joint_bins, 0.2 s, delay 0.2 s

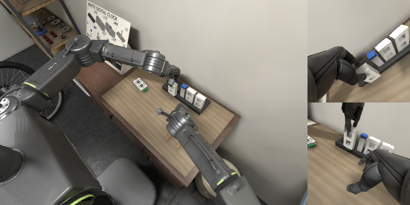R joints 92 49 -107 120 50 -44 92, 490 -66 84, -9 43 -90, 99 12 -4, 39, tips 13 4 105, 13 75 106, 6 37 62, -9 34 55, -18 33 49. L joints 91 22 -92 90 58 -76 73, 594 21 136, -4 -1 -100, -100 0 4, 8, tips 13 -25 104, 13 -52 105, 5 -38 53, -9 -36 47, -19 -35 42. Torso joints 661. Base. Camera 244 -268 696, 32 42 -85, 70 -71 -9

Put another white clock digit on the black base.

127 128 128 127 126 129 129 124 128 128 128 128 128 128 128 128 128 128 128 128 128 128 128 131 123 119 112 132 142 123 0 128 128 128 128 128 128 128 128 128 128 128 128 128 128 128 130 128 128 128
